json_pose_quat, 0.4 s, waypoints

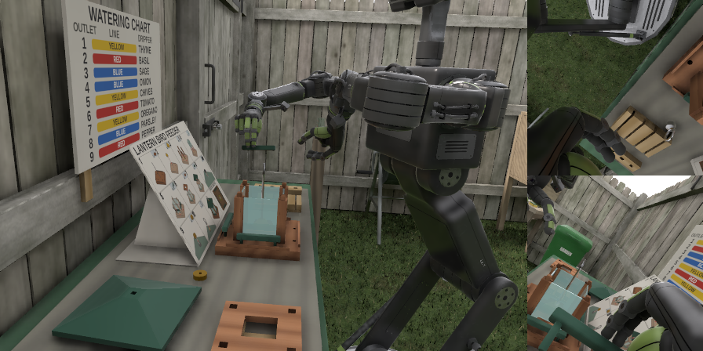R 415 -267 1034, 16 50 -85, 41 75 52, 9, tips 15 34 124, 23 58 125, 6 58 125, -10 43 56, -22 41 51. L 309 -75 1062, 55 -71 -43, 65 5 76, 30, tips 15 -24 124, 24 -69 125, 6 -70 125, -10 -40 66, -21 -40 59. Base. Camera 722 936 1271, -27 -93 -26, -96 27 4
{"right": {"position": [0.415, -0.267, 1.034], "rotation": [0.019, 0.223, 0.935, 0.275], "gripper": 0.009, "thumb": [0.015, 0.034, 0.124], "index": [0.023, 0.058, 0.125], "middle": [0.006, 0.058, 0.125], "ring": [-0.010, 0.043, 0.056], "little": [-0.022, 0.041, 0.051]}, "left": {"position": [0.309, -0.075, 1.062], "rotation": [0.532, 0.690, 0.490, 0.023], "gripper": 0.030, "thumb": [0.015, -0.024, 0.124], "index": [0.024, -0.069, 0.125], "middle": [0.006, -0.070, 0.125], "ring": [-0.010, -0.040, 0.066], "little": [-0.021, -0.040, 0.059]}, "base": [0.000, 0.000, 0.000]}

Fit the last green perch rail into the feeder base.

{"right": {"position": [0.394, -0.226, 1.033], "rotation": [-0.001, 0.077, 0.951, 0.300], "gripper": 0.000, "thumb": [0.016, 0.052, 0.118], "index": [0.022, 0.048, 0.122], "middle": [0.006, 0.050, 0.122], "ring": [-0.011, 0.043, 0.056], "little": [-0.021, 0.041, 0.052]}, "left": {"position": [0.315, -0.100, 1.050], "rotation": [0.582, 0.731, 0.354, 0.025], "index": [0.024, -0.070, 0.125], "little": [-0.021, -0.040, 0.060]}}
